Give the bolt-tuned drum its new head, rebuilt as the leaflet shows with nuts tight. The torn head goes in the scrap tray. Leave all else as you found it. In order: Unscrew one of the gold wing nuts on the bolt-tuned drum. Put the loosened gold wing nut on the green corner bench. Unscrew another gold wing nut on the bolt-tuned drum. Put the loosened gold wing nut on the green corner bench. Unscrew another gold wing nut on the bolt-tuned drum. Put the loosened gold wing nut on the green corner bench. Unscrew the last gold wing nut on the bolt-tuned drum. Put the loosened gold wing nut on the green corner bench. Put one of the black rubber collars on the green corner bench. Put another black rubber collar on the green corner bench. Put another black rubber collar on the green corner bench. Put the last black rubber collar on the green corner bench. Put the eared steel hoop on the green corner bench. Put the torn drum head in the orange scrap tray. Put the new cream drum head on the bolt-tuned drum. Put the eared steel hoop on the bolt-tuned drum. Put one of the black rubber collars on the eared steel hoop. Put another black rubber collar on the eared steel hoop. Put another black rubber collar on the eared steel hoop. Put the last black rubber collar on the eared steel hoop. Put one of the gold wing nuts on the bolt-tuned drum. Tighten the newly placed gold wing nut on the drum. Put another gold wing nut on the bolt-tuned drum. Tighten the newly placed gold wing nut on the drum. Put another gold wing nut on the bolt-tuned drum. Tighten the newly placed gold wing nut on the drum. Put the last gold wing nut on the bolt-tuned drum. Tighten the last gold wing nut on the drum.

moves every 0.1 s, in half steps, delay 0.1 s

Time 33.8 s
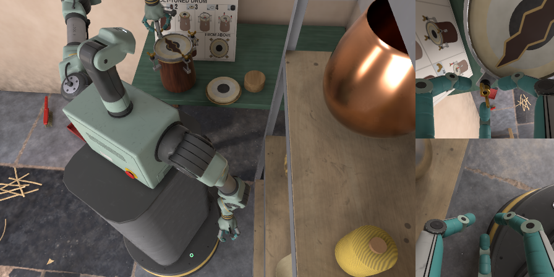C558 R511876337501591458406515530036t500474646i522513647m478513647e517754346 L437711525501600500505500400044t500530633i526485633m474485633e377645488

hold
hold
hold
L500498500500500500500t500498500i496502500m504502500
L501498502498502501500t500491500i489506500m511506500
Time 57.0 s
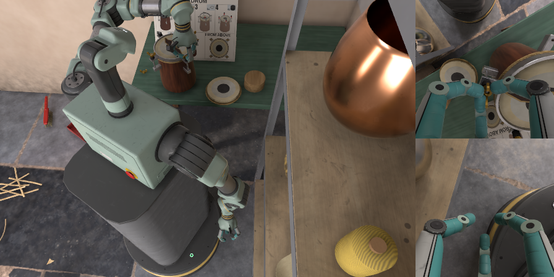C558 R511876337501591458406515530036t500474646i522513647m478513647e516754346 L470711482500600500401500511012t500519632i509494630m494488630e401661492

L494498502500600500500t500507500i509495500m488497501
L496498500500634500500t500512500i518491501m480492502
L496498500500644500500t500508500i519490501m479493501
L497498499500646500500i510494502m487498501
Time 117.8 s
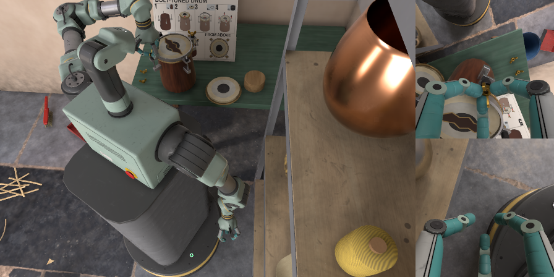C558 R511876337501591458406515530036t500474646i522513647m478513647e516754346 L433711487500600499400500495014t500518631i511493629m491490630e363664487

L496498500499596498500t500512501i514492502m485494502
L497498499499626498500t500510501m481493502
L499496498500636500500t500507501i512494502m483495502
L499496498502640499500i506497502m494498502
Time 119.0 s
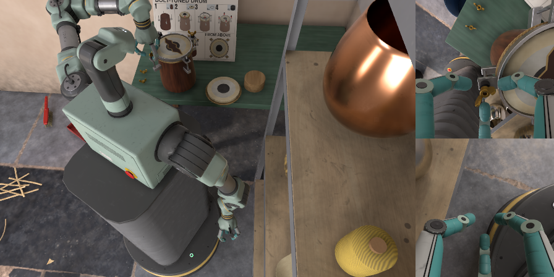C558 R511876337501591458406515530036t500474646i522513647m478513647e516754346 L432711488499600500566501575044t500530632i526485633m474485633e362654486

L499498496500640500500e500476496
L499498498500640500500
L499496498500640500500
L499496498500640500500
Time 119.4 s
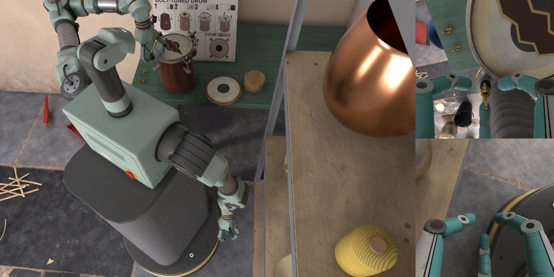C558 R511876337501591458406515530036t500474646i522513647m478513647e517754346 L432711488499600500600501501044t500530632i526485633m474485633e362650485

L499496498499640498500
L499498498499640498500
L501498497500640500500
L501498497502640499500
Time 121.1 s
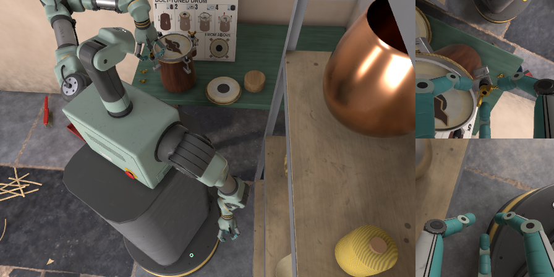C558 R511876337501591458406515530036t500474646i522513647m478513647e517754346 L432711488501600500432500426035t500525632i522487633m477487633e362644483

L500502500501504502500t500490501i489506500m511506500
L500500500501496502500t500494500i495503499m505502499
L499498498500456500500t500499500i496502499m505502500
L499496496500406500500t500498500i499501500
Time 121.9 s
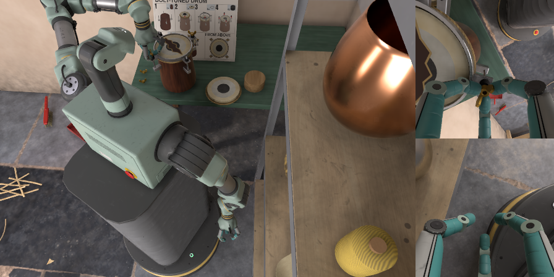C558 R511876337501591458406515530036t500474646i522513647m478513647e517754346 L432712488500600500510500401010t500515631i511493632m490495630e362647484

L502494495500356500500
L502494495502356499500
L502494495500356500500
L503494497500358500500
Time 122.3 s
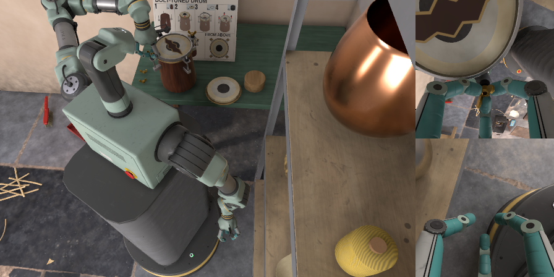C558 R511876337502591458406515530036t500474646i522513647m478513647e517754346 L432712487500600500582500443010t500515631i511493632m490495630e362649485

L503494497500358500500
L503494497500356500500
L504494499501356502500
L504494499500356500500e510510505
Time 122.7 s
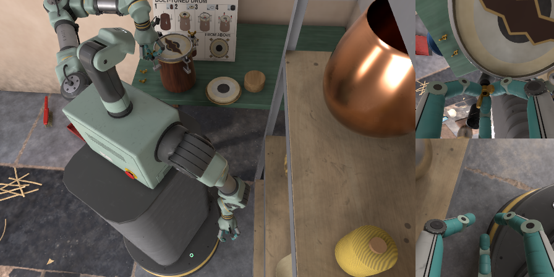C558 R511876337501591458406515530036t500474646i522513647m478513647e517754346 L432712487500600500597500526010t500515631i511493632m490495630e362653485

L504494500500358500500
L503494501502356499500
L503494501500356500500
L503494501500356500500
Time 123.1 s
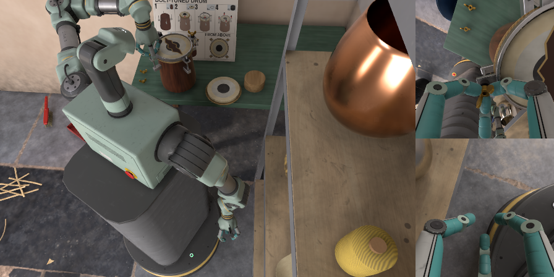C558 R511876337501591458406515530036t500474646i522513647m478513647e517754346 L433712487500600500543500590009t500514631i511493632m490495630e362655486

L501492502500358500500
L501492502501358502500
L498492501501356502500
L498492501500356500500
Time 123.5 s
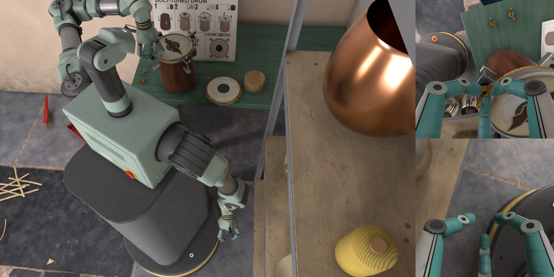C558 R511876337501591458406515530036t500474646i522513647m478513647e517754346 L433712487499600500460500592009t500514631i511493632m490495630e363659487

L498492501502356499500e501514502
L497492499500356500500
L497490499500356500500t500495497i491507492m507503495
L497490499500364500500
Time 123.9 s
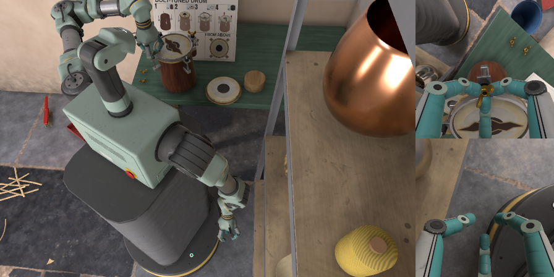C558 R511876337501591458406515530036t500474646i522513647m478513647e517754346 L433711488500600500404500529009t500514631i511493632m490495630e363662487

L497492499500406500500
L499490498500452500500
L501482497
L499478496t500497499i494506495m505500498
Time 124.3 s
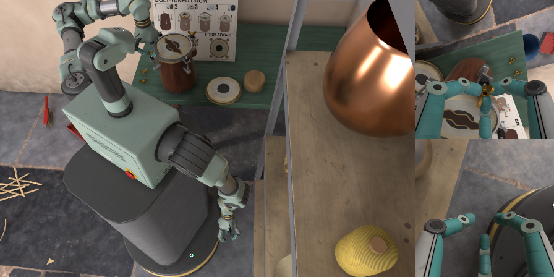C558 R511876337501591458406515530036t500474646i522513647m478513647e517754346 L432710488500600500401500487009t500514631i511493632m490495630e363663487

L499474496
L499476496t500497498
L501484497
hold
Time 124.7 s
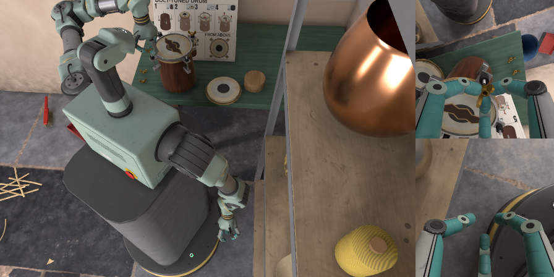C558 R511876337501591458406515530036t500474646i522513647m478513647e517754346 L432706488500600500401500487010t500515631i512493632m491495630e363661487

hold
hold
hold
Lm502501499
hold
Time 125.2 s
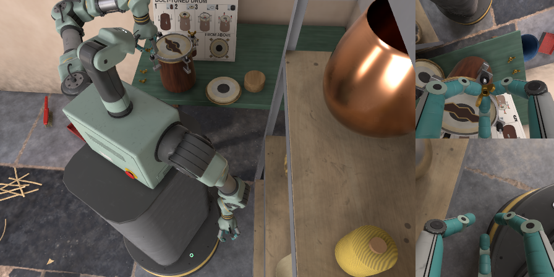C558 R511876337501591458406515530036t500474646i522513647m478513647e517754346 L432706488500600500401500488009t500515631i512493632m492495630e364661487

hold
hold
L478504498500506500500
L452514496500512500500
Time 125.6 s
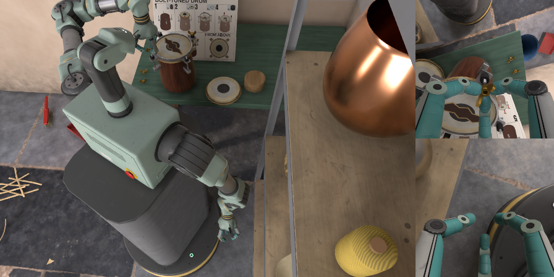C558 R511876337501591458406515530036t500474646i522513647m478513647e517754346 L432706488500600500401500488009t500515631i511493632m491495630e363661487

L420536497500520500500
L404554499500526500500
L400576501500528500500
L408592500500530500500
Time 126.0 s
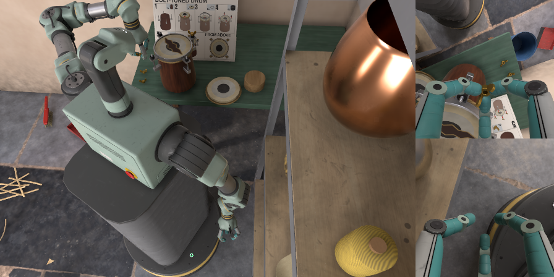C558 R511876337502591458406515530036t500474646i522513647m478513647e517754346 L417715488500600500400500502009t500515631i511493632m491495630e348666480

L425608498500530500500
L442618498501530502500
L461624497501530502500t500495497i492507494m503501498
L473628497500530500500t500494496i491507493m504502497
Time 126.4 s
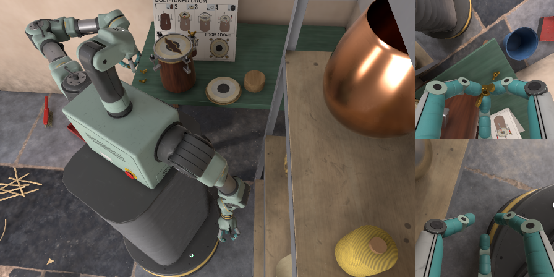C558 R511876337502591458406515530036t500474646i522513647m478513647e517754346 L405735488500600499402500520009t500515631i511493632m491495630e337672473

L482630498500530500500t500493496i490508492m506502496e497528497
L489626498502530499500
L495612498502524499500
L499596496502518499500i491508492m505502497
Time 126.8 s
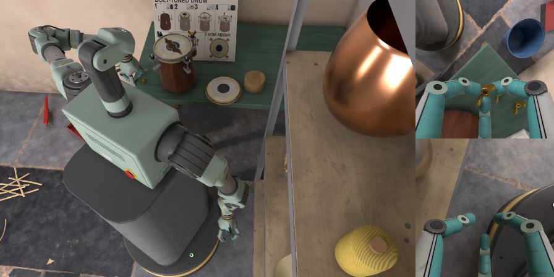C558 R511876337501591458406515530036t500474646i522513647m478513647e517754346 L403758488500600499407500537009t500515631i511493632m492495629e338678473

L499572498
L501552497
L499526498
L501510497500500500500t500496497i494506495m502501499
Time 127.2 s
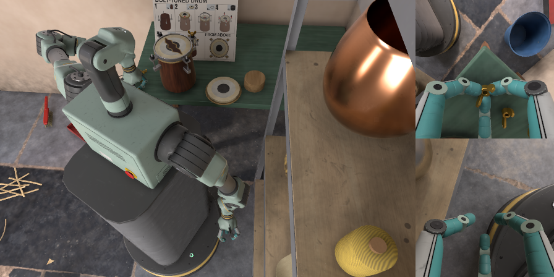C558 R511876337501591458406515530036t500474646i522513647m478513647e517754346 L403769488500600499409500541009t500515631i511493632m492495629e340682474

hold
hold
Lm502500499
hold
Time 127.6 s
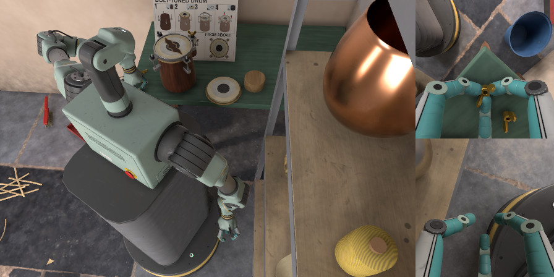C558 R511876337501591458406515530036t500474646i522513647m478513647e517754346 L403769488500600499409500541009t500515631i511493632m491496630e340682474

hold
Lt500498499i497503498m501500500
Lt500500501i499500500m501500500
L499494498t500502500i501499500m499499500
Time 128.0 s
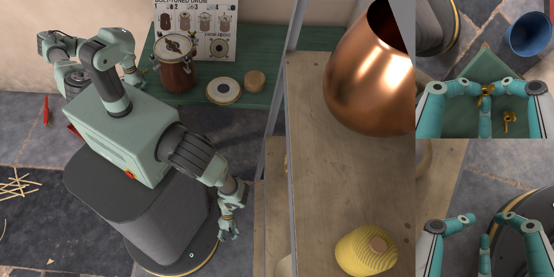C558 R511876337502591458406515530036t500474646i522513647m478513647e517754346 L403769488500600499409500541010t500516632i512493632m491495630e340682474

Lt500503500i502499500m497499500
Lt500504499i503499499m496498500
Lt500508500i508496499m491494501
L501498497t500512501i512493500m486491502
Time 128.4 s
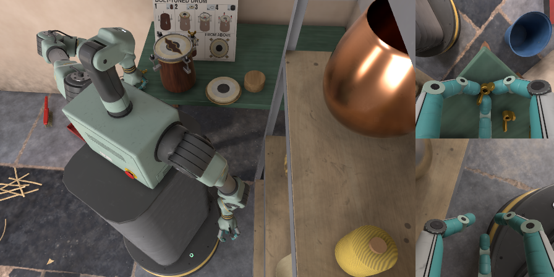C558 R511876337502591458406515530036t500474646i522513647m478513647e517754346 L403769488500600499409500541019t500521631i515491632m487493630e340682474

Lt500509501i511494501
Lt500505501
Lm496498501
hold
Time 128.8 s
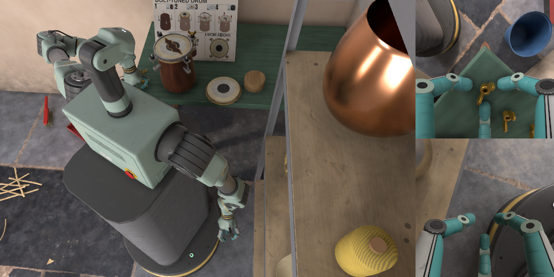C558 R511876337502591458406515530036t500474646i522513647m478513647e517754346 L403769488500600499409500541043t500530633i526485633m475486632e340682474

L501496497
L501482497
L501458497
L499426498500524500500
L499398498500566500500
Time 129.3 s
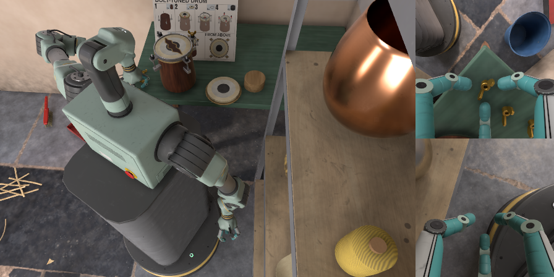C558 R511876337501591458406515530036t500474646i522513647m478513647e517754346 L403764488500600499410500543043t500530633i526485633m474486632e339680473

L499380498500604500500
L501370497500626500500
L504368499500632500500
L508368499500634500500
